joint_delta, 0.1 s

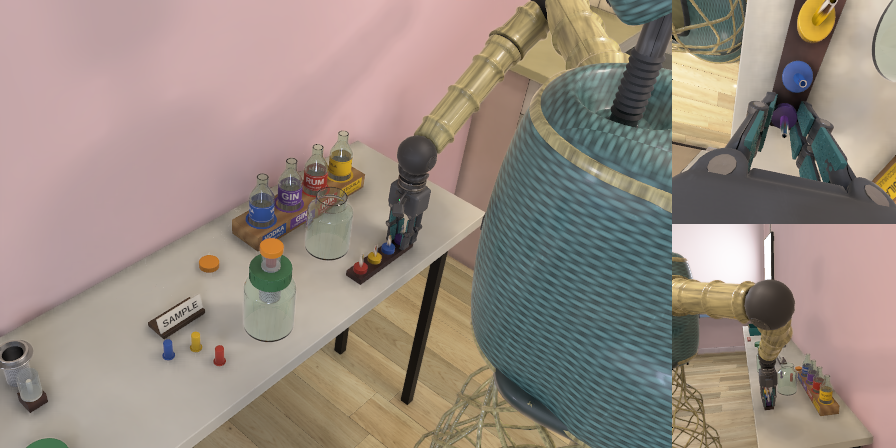R joints 99 62 41 133 61 58 -1, 457 -294 37, 1 0 -100, 98 -20 1, 29. Torso joints 800. Base. Camera -40 1032 1197, 35 -69 -63, -85 -51 8

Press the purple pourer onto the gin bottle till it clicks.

R499500500499499499502490 B500500500
